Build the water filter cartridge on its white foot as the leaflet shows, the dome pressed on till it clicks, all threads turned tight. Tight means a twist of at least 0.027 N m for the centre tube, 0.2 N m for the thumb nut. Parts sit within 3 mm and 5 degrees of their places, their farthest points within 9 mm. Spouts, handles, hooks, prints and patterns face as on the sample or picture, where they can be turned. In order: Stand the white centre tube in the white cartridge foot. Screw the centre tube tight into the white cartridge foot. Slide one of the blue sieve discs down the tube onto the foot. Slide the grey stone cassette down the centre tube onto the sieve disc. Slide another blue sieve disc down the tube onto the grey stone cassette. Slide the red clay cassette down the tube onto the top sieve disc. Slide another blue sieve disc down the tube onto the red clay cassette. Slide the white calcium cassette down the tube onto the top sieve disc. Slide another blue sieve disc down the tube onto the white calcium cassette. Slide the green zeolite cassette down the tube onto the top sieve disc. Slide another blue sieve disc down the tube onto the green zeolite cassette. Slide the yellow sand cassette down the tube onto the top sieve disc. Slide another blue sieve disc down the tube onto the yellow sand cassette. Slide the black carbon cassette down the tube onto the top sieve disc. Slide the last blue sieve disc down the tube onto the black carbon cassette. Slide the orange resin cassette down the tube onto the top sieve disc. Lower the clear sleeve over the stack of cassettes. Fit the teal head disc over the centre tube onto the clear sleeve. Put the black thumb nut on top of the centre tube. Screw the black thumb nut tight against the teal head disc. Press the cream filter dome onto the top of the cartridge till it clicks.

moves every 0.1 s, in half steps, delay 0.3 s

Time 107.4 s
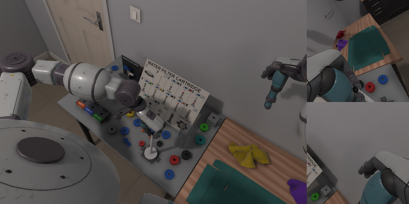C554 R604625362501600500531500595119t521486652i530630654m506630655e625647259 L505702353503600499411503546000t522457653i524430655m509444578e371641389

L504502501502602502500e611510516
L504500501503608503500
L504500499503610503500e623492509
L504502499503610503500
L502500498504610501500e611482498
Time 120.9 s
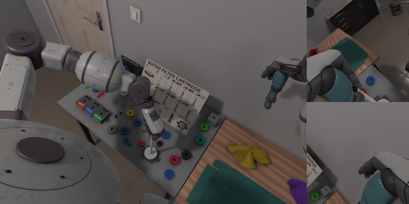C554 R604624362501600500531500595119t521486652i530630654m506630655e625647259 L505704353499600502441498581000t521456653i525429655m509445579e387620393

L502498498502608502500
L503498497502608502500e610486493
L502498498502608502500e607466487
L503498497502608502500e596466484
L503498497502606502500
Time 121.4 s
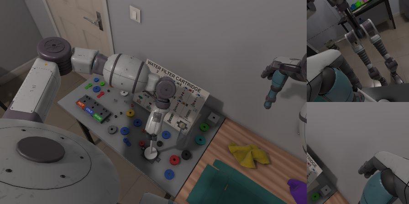C554 R604625362501600499531500595119t521486652i530630654m506630655e625647259 L505704353501600501532499595000t521456653i525430655m509444579e411628395

L501498496502576502500e552486489
L502498498502536502500
hold
hold
L501498496502498500500t503483494i502518493
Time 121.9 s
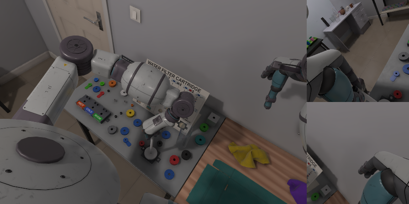C554 R604625362501600499531500595119t521486652i530630654m506630655e625647259 L505704353501600500594499534000t522456653i525429655m509444579e431622392

L501496496500496500500t501492498i501508498
L503496497500494500500t500501500i501500500
L502498498500494500500i501500500
L500498498500490500500t500501500i500500499
L500498498500478500500t500501500i500500499
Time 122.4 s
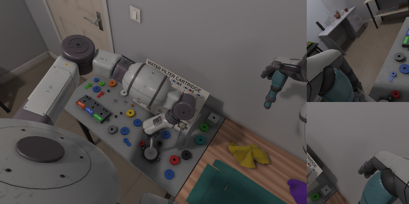C554 R604625362500600499531500595119t521486652i530630654m506630655e625647259 L505704353500600500595500532000t522456653i524429655m509444579e433622391

L502500498500446500500t500502500i500499500e470506508
L502500500500414498500t500505500i499494500m500501502
L500500502500398498500i498493500m500501507e421512513
L500498502498394500500t500503500m500502509e410506511
L500498502498394500500i499498500m500501509
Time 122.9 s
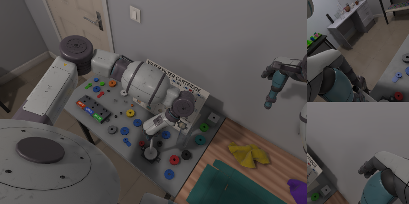C554 R604625362500600500531500595119t521486652i530630654m506630655e625647259 L506704352500600501586500551003t522459653i525427655m509444579e430623392

L500500502498394498500m500502505e395500504
L498500500498392498500i500501500m500500503
L498498502498392498500m500500503e389478492
L498500502498396498500
L500498502501400496500m500499502e418442482
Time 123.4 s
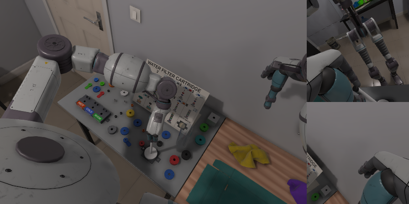C554 R604625362500600500531500595119t521486652i530630654m506630655e625647259 L506704353498600502509498600009t522463653i523420655m509447589e408624394

L498500500501414496500
L498496498499430496500e464428480
L500498500499438496500
L500500500500444498500
L498500500500454498500
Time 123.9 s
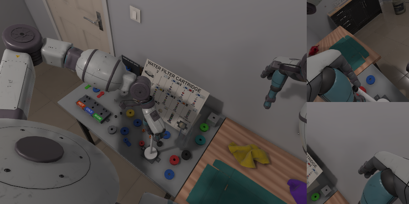C554 R604624362500600500531500595119t521486652i530630654m506630655e625647259 L505704353497600501427497568009t522463653i524421655m509446592e386612391

L498500498500462500500
L496498499502464500500e514456485
L498498498502464500500e487508501
Re500500498 L498500500500464498500e464560517
L498502502500458500500e458586522
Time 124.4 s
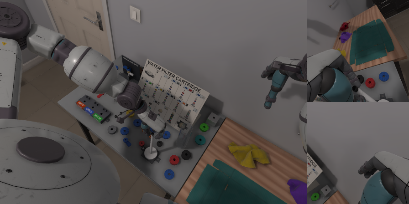C554 R604625362500600499531500595119t521486652i530630654m506630655e625647259 L505704353498600500404498527009t522463653i524421655m509446592e388590385

L497500503500446500500
L500500502502436498500e490566516
L502500498502428498500
L503498497502418500500e547544519
L500500498502408500500
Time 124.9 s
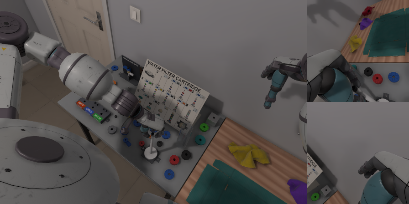C554 R604624362501600500531500595119t521486652i530630654m506630655e625647258 L505704353498600499401498489009t522463653i524421655m509446592e381603388

L500502500502400500500e607524517
L500502498502396502500
L501500496503398503500e638510506
L501502496503406505500e631502498
L500500498503440505500
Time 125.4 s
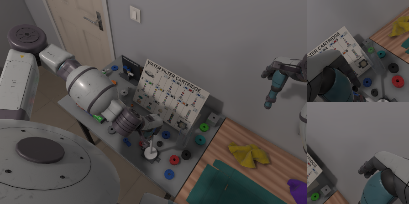C554 R604624362501600499531500595119t521486652i530630654m506630655e625647259 L505704353500600498437499422009t522463653i524421655m509446592e394614393

L498502498501476504500
hold
hold
hold
hold
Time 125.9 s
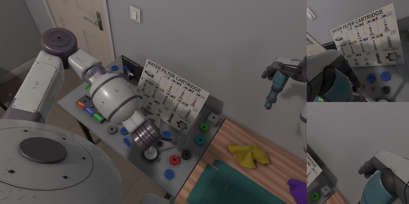C554 R605625362500600500531500595119t521486652i530630654m506630655e625647259 L505703353501600499497499400009t522463653i524421655m509446592e417617393

hold
L502500498
hold
L500500500
hold
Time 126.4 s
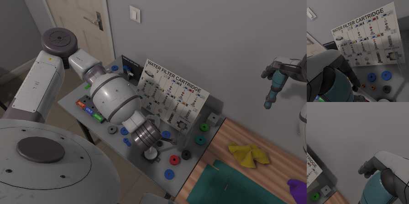C554 R604625362500600500531500595119t521486652i530630654m506630655e625647259 L505704353500600499496499400009t522463653i524421655m509446592e418616393

hold
L500500500500508500500t499497500i500504500
L500500502500522500500t499496500i500506500
L500502502500554500500t500496500e443476500
L500502502500586500500t500496500i501506500
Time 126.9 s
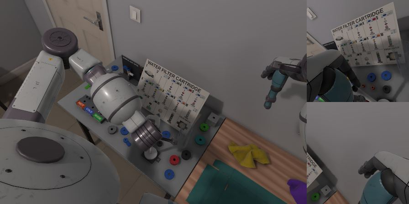C554 R604625362500600500531500595119t521486652i530630654m506630655e625647259 L505704353500600499496499400009t522463653i524421655m509446592e418616393

L498498502498604500500t500496500i501506500e377472491
L496498499498606498500t500499500i501506500e370476488
L498498502498602498500t500497499i501505498
L500500502497596497500t501490497i502512495m500500497e413470479
L500500500496584499500t501483494i503519492m500501496
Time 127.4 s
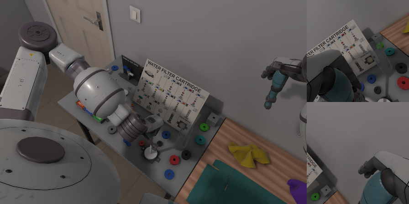C554 R604625362500600500531500595119t521486652i530630654m506630655e625647258 L505704353498600500436499423001t521458653i524428656m509446592e401611393

L500498500497570497500t501482494i503520492
L500498500497562497500t502482494i504521492m500500496e502436480
L500498502496558499500m500500496
L502498502498548500500m500500496
L502498502498540500500m500500496e532442483
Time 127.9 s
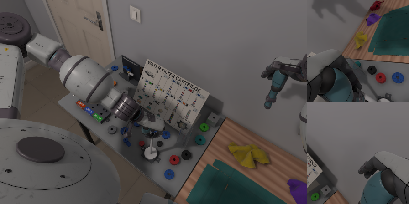C554 R604625362500600499531500595119t521486652i530630654m506630655e625647258 L505704353498600501400498495000t521456653i524429655m509447588e384598387

L502498500498536500500e506500501
L502498500500534500500m500500496e480554518
L500498502500534500500
L500498500498538502500t504481493i501519492m500499497
L502498500498550502500e487596524
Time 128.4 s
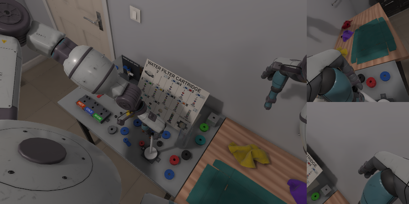C554 R604625361500600500531500595119t521486652i530630654m506630655e625648259 L506704353499600501405498530000t521457653i527430655m509446583e389588385

L502498500498562502500
L502498500498572500500e520586521
L502498500500586500500
L502498498500598502500e578554517
L502498498499604504500e599536514
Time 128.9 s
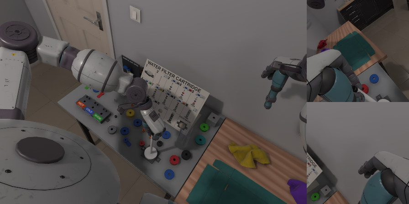C554 R604624362501600500531500595119t521486652i530630654m506630655e625647258 L506704353499600501427499569000t522456653i525430655m509445579e385610391

L504498499499608504500e609522508
L502498498500608502500e612512502
L502498498502608502500
L502498498503608503500e606494493
L502498498503608503500e603470486
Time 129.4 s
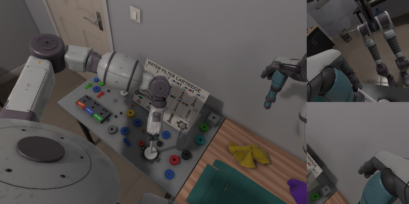C554 R604624362501600499531500595119t521486652i530630654m506630655e625647259 L505704353501600500510500600000t522456653i525430655m509445579e403624394

L502498498503608503500e594462482
L502496498503600503500e576470482
L502496498503564503500
hold
L502496500502504500500
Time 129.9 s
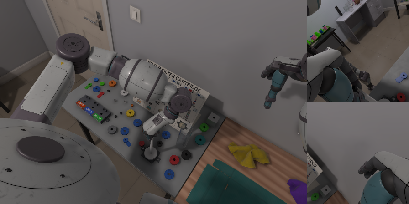C554 R604624362501600499531500595119t521486652i530630654m506630655e625647259 L505704353501600499588499548000t522456652i525429655m509445579e428621392

hold
hold
L502496498502498500500t502487496i501515495m500499499
L502496498502496500500t501496499i501505499m500499500
L502498498502494500500t500501500i501500500m500501500
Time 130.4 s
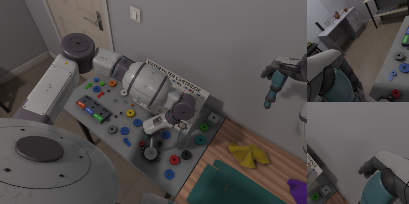C554 R604625362501600499531500595119t521486652i530630654m506630655e625647258 L505704353500600500595500530000t522456652i525429655m509445579e433619391

L502498498502494500500i501500500m500501501
L502498498500488500500t500501500i500500499
L502498500500478500500t500501500i500500499e489500504
L500500502502446500500t500503500i500498499
L502500502502414500500t500505500i499494499m500500504e444510512
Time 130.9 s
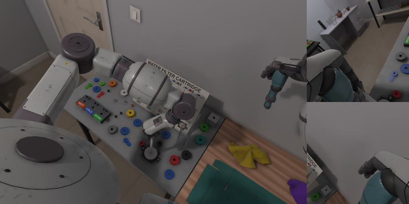C554 R604625362501600500531500595119t521486652i530630654m506630655e625647258 L505704353500600500594500534001t523458653i525427656m509445579e433619391

L502498502500398498500t499504500i498494499m500500507e421512513
L500498502498394498500i498496500m500500507e412506511
L498500502498392498500m500500508
L498500502498392500500m500500503e392498505
L498500502498394498500i500501500m500500503
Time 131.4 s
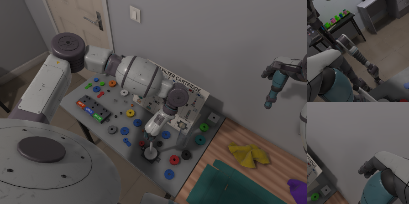C554 R604625362500600500531500595119t521486652i530630654m506630655e625647258 L506704353500600502554499584008t522462653i524421654m509446585e423621393

L500498502500394498500m499500503e393476493
L498500500500396498500e403458487
L498498500498400498500e420438480
L498498500499414496500
L498498500501428496500e468418477
